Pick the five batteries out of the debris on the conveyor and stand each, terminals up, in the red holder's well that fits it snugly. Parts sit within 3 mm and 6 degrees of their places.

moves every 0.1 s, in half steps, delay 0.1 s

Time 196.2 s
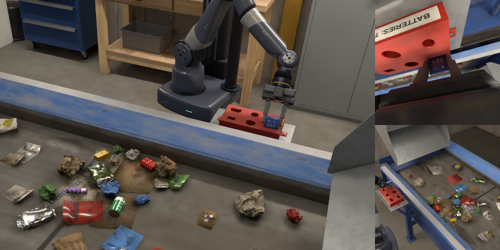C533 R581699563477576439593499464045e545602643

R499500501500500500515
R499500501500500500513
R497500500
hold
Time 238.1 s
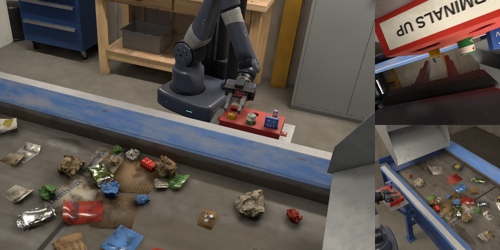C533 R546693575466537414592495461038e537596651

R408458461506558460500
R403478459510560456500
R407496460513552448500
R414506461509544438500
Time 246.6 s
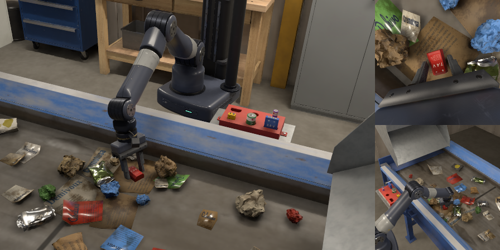C533 R465730527520596479427501432050e481628604

R493480510461500463500
R490486510459500462500
R491492508465500467500
R494498506472500474500
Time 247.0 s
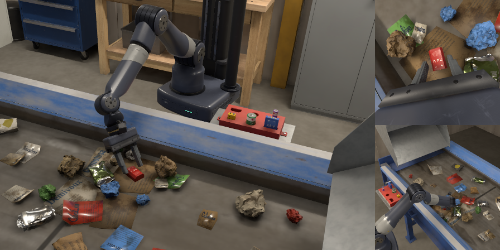C533 R464727528542579455427500432050e472626610

R500498503482500484500
hold
hold
hold
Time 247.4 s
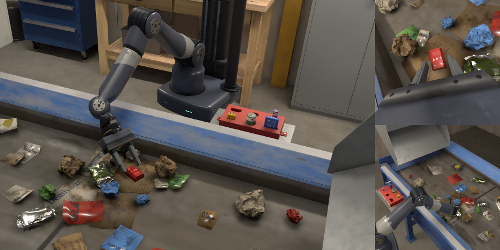C533 R463727529551566445427500432050e467629611

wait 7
R500510503
R499518504499500499500
R497514503
hold
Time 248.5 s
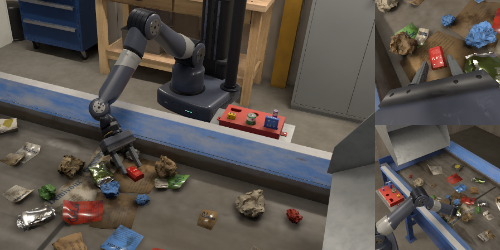C533 R463729529551566445427500432050e467630610

hold
R501498501500500500460
R501498501500500500460
R501498501500500500460
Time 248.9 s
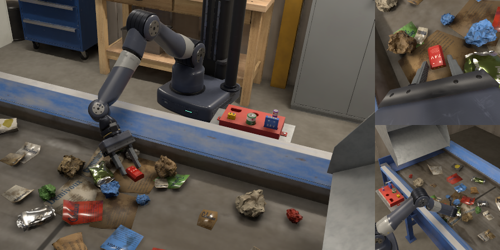C533 R462729529551565444427500432045e466631610

R500498503500500500462
hold
hold
R500478503
R500458503
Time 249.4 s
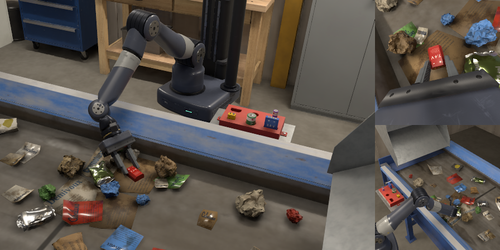C533 R462729529551565445427500432037e466631610

R501436501
R501430501
R500436503
R500456503
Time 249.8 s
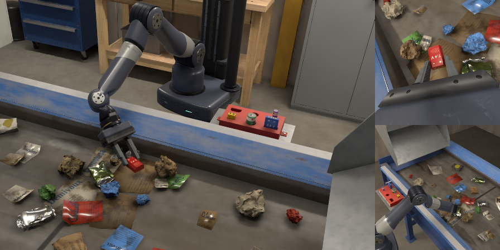C533 R463718529551566445427500432037e469624614

R499476501
hold
hold
R501498501
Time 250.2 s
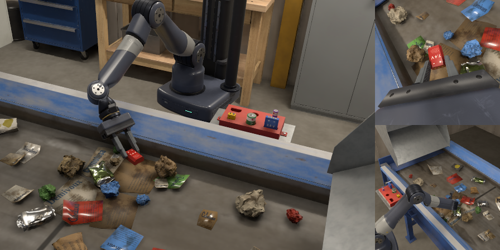C533 R462712529551565445427500432037e470621616

R503494503499498501500
R506478506491490508500
R511458509484478515500
R520438514476464527500
R530428519469452534500
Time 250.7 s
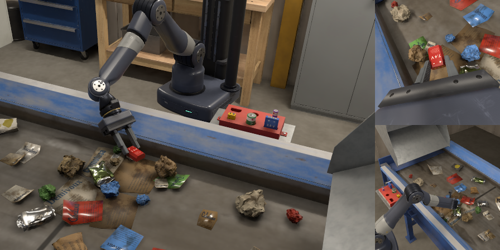C533 R464708529552565445433492427037e472619618

R537428523466446537500
R539432526466442537500
R544440530464442535500
R548446531464440535500
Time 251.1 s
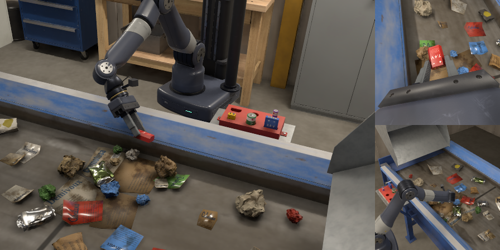C533 R471693534554567450471458414037e478610624

R549452533466438534500
R549458533467436532500
R549464533467436530500
R551468534466434528500
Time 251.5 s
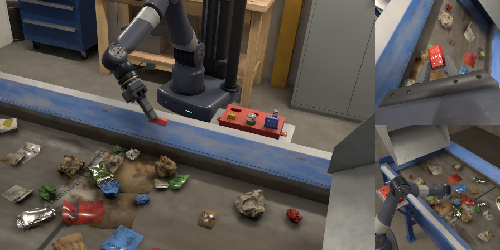C533 R482683540558570458523436427037e485604630

R551472537466434525500
R551474537466434525500
R552478536467434524500
R552482536467432521500
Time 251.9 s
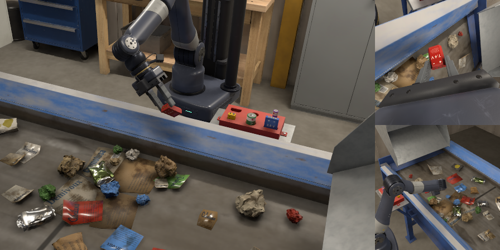C533 R493677547561573469565432467037e491600635

R549484536469432517500
R551486537469430517500
R551488537469430514500
R551490537470428513500
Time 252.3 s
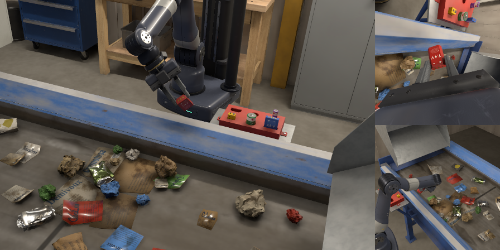C533 R504673555562577483578441521037e496597638

R551492537470428510500
R551496537472428506500
R552498538473428504500
R552500538475428503500
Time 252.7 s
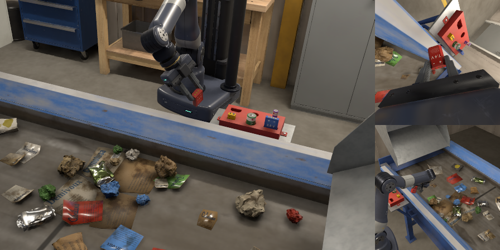C533 R516672563561580499556458571037e501596639

R551502540476426501500
R549504538477426497500
R551506540480426494500
R552510541482424493500
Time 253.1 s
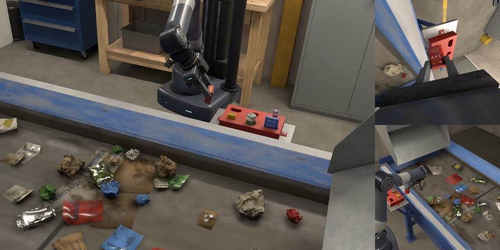C533 R527673571555582517509474596037e505596639

R552514541484424490500
R552518541487424487500
R552522541492424486500
R554528543493424484500
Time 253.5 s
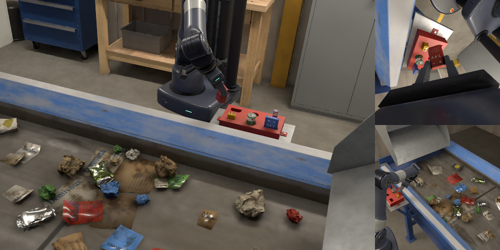C533 R539676579545581536453487587037e511597636

R551536540500430483500
R545538537504436484500
R534536528504450487500
R521528521504466490500
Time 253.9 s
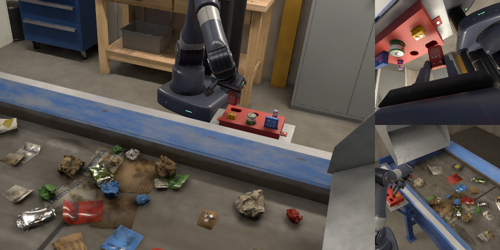C533 R550684588529577556414496550037e518601629

R508516511503484494500
hold
hold
hold
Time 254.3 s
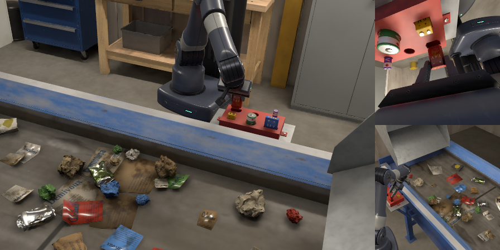C533 R553688590524575562407500536037e522603626

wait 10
R499508499
R500516497
R500516500
R499514501
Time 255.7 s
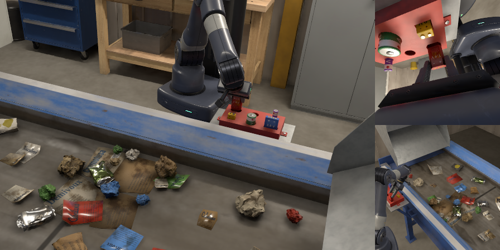C533 R553690590524575562407499536037e522604625

R499514501
R499516501
R500518503
R500520503
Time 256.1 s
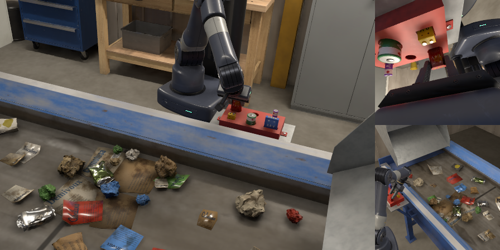C533 R553694590524575562407499536037e522605623

R499520501
R499518501
R499510501
hold
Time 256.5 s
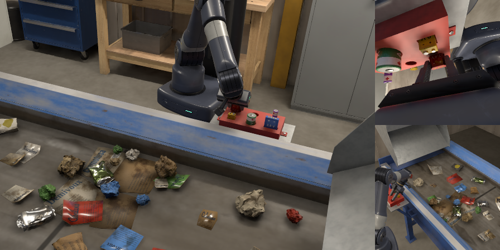C533 R553698590524575562407499536037e523607621

R499502501499500501500
hold
R499502501499500501514
R499502501500500500513
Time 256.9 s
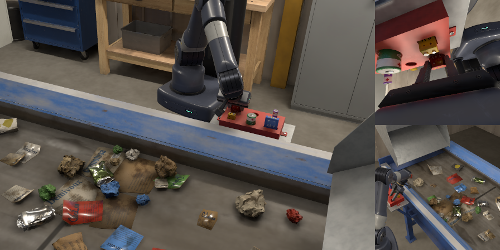C533 R553698590523575562407499536037e523607621

hold
hold
hold
hold
R499478501
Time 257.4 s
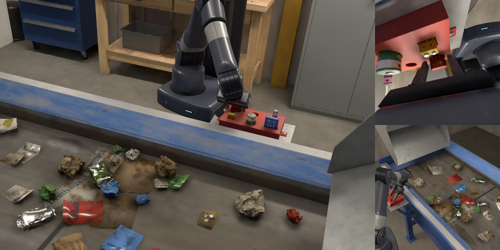C533 R553699590523575562407499536050e523607621

R499454501
R497432500
R496416493
R490416479
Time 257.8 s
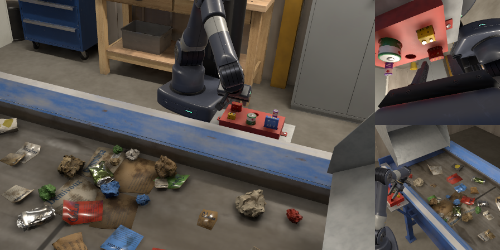C533 R553690589523575562407499536050e522604624

R485430467
R483452463
R485472467
R490488482500500500500
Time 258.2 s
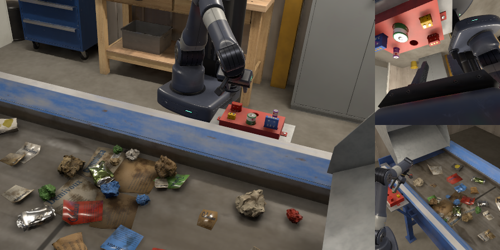C533 R551675583523575562407499536050e520604625

hold
hold
hold
hold
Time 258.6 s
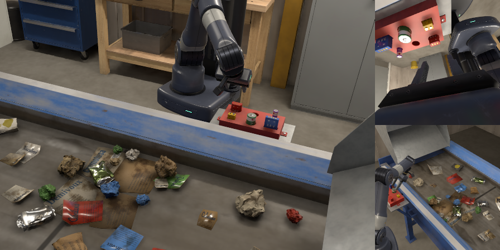C533 R550673580523575562407499536050e520605623

hold
hold
hold
hold
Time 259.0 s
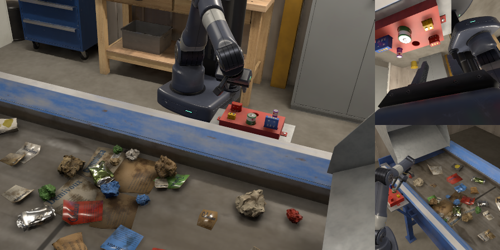C533 R550674580523575562407499536050e520605623

hold
hold
hold
hold
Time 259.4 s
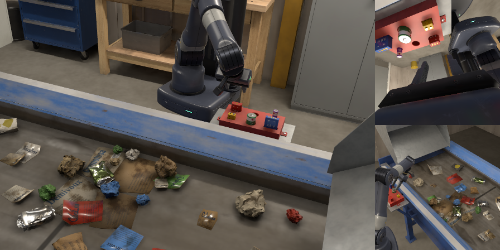C533 R550674580523575562407499536050e520605623

done
